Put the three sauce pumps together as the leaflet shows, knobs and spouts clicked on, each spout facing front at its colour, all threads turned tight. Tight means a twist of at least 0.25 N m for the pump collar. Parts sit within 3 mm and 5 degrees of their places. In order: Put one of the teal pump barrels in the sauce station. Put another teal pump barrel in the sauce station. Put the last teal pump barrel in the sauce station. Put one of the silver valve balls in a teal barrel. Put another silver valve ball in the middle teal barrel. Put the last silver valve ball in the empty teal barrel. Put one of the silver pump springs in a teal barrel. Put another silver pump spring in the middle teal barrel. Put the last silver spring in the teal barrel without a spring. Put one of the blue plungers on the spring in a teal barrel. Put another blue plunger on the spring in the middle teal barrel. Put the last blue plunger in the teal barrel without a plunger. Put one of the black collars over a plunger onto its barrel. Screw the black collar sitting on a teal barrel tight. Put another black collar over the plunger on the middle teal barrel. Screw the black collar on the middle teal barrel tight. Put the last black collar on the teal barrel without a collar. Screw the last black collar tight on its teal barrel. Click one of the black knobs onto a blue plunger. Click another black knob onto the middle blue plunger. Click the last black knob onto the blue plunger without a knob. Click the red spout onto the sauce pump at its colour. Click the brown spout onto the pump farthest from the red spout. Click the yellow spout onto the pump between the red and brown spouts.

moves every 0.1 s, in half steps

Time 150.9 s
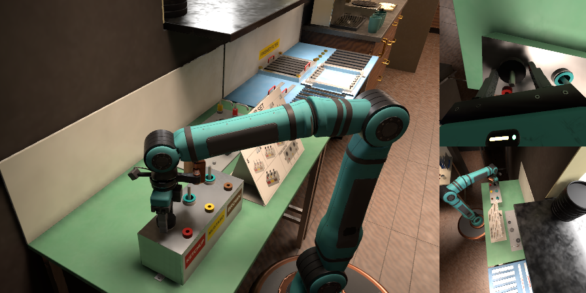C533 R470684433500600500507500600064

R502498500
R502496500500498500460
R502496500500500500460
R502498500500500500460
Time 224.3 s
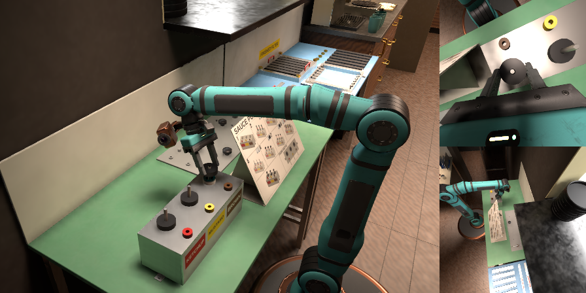C533 R499676482534590472436500423053

R502538499
R502532499
R502524499500500500511
hold
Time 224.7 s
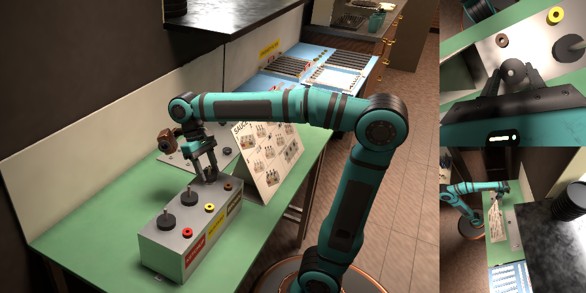C533 R499682482534590472436500423061

hold
hold
hold
R502500499504500505500
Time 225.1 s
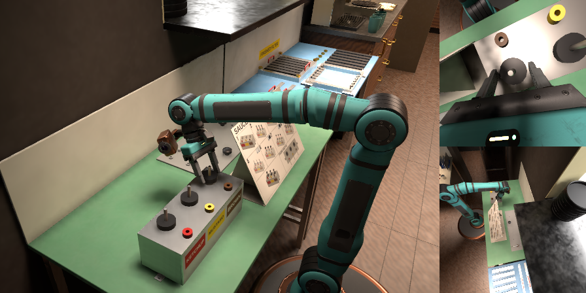C533 R499683482534590472436500423064

R500500500507500508500
R502500499513500515500
R500502500519500522500
R500502500524500529500
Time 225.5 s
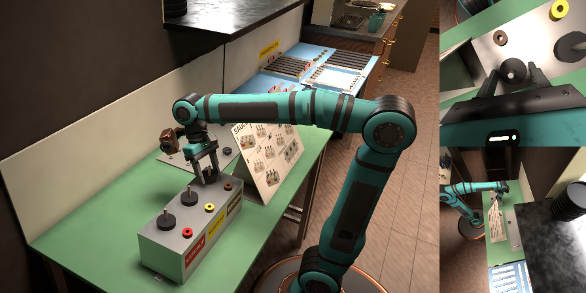C533 R499683482526594479436500423064

R500502500526500533500
R500502500525500533500
R500502500524500531500
R500500500521500525500
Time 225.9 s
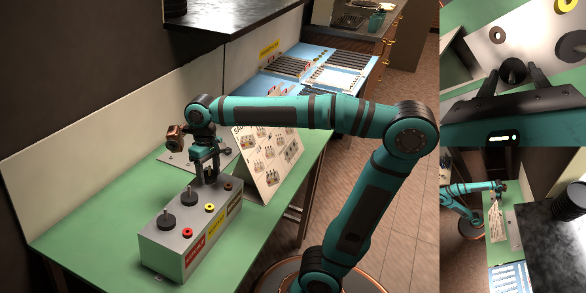C533 R498684483509599492436500423064

R500498500518500522500
R499498502513500516500
R500498500510500511500
hold
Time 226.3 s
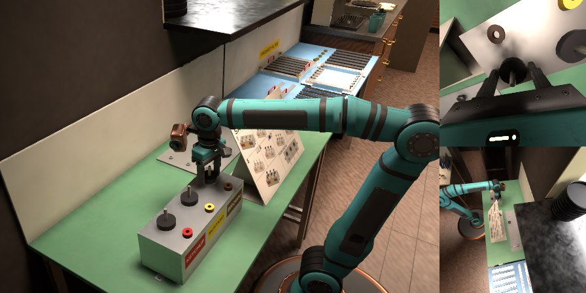C533 R498684483501600499436500423064

hold
hold
R503498500500500503460
R503498500498500501460
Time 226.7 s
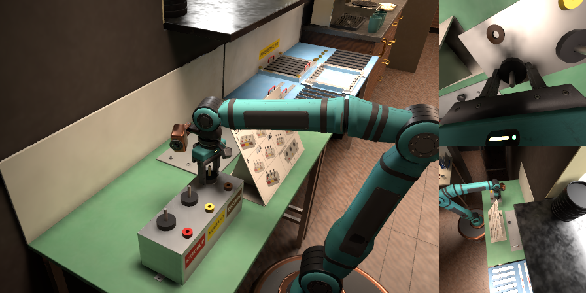C533 R498684483500600500436500423053

R503498500500500500460
R503498500500500500490
R503498500500500500490
R503498500500500500490
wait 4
R503498500500524500500
R503498500500550500500
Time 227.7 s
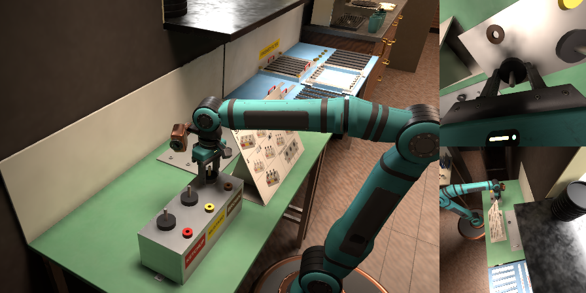C533 R498684483500600500436500423053

R503498500500582500500
R503498500500606500500
R503498500500620500500
R503498499500624500500
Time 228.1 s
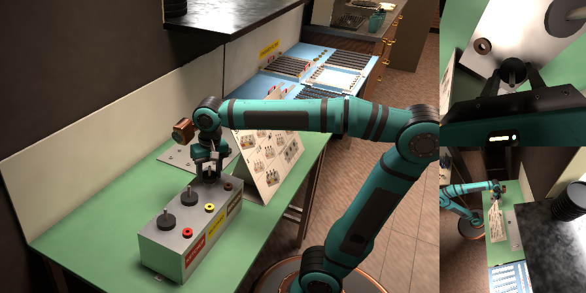C533 R498684483500600500405500468053

R503498499500612500500
R502498500500592500500
R502498500500560500500
hold
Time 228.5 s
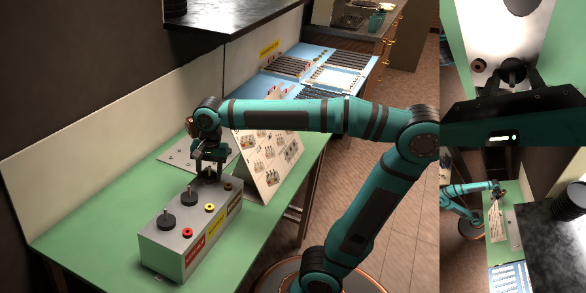C533 R498684483500600500402500522053

hold
hold
hold
hold
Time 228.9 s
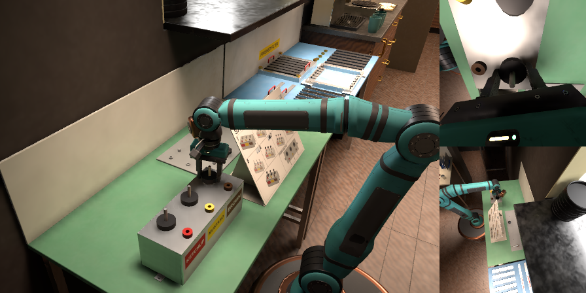C533 R498684483500600500404500526053

R502498499500502500511
hold
hold
hold
R502498499500484500500
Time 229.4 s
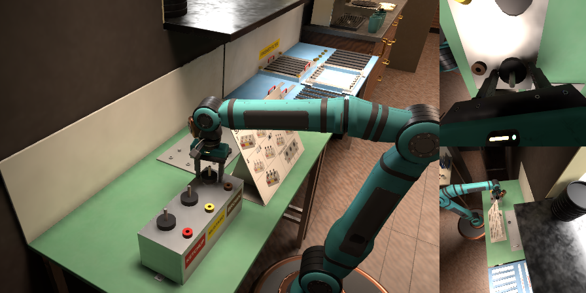C533 R498684483500600500404500527064

R502498499501458502500
R502498499501424502500
R502498500500392500500
R502498500500368500500
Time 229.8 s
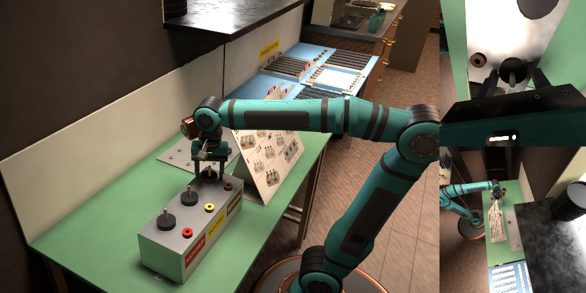C533 R498684483500600500400500493064

R502498500500358500500
R502498499500354500500
R503498499499352502500
R501498498499352502500
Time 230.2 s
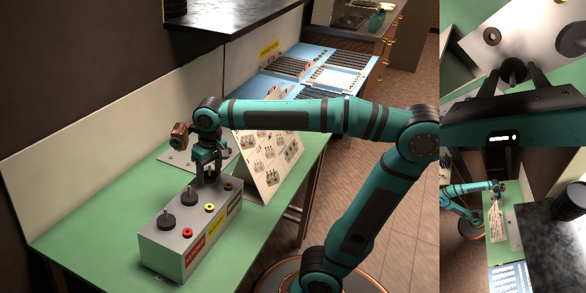C533 R498684483500600500436500423064

R502498499498352501500
R502498499500352500500
R502498499500352500500
R502498500500352500500
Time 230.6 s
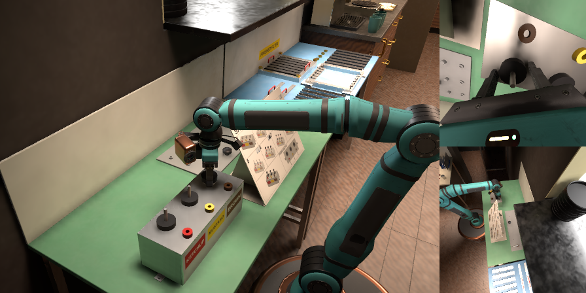C533 R498684483500600500504500400064

R502498500500352500500
R500498500500360500500
R501498498498378499500
R501498499499410499500
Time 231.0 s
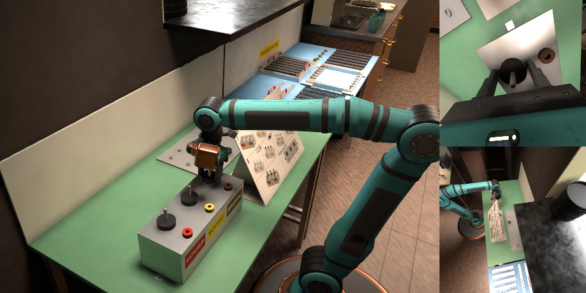C533 R498684483499600500580501440064

R502498499499448498500
hold
hold
R502498499500498500460
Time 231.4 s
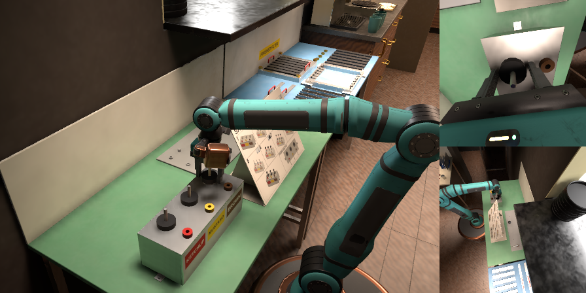C533 R498684483500600500591500460064

R502498499500500500460
R502498499500500500460
R502498499500500500490
R502498499500514500490
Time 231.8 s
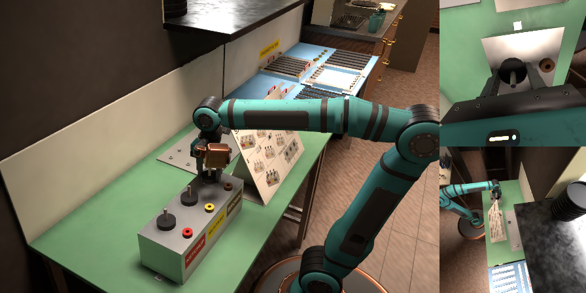C533 R498684483500600500592500460052

R502498499500542500490
R502498499500576500500
R502498499500610500500
R502498499500630500500
